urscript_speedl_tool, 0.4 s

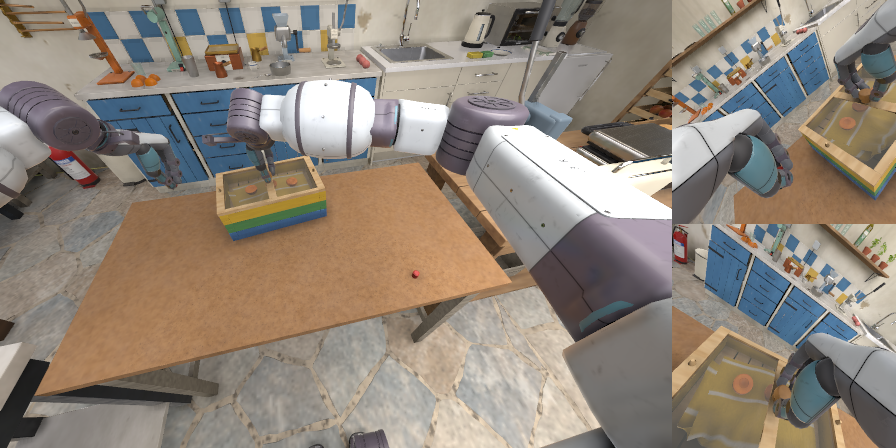R -219 439 579, 2 100 0, -20 0 98, 16, tips 21 36 153, 30 75 154, 6 70 155. L -449 393 488, 0 100 0, 3 0 -100, 3, tips 21 -45 153, 29 -62 153, 5 -73 155. Base. Head -12 50. Camera 601, 0 77 64, 100 0 0

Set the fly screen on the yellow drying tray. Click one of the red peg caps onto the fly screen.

speedl(in_tool([0.000, 0.000, -0.001, 0.00, 0.00, 0.00]), a=5) # right
rq_move(212) # right
set_thumb([-0.010, -0.061, 0.014]) # right
set_index([0.002, 0.050, 0.018]) # right
set_middle([-0.002, 0.012, 0.004]) # right
speedl(in_tool([0.000, 0.000, 0.000, 0.00, 0.00, 0.00]), a=5) # left
rq_move(255) # left
set_thumb([0.000, 0.000, 0.000]) # left
set_index([0.000, 0.000, 0.000]) # left
set_middle([0.000, 0.000, 0.000]) # left
set_base([0.000, 0.000, 0.000])
set_head([0.00, 0.00])
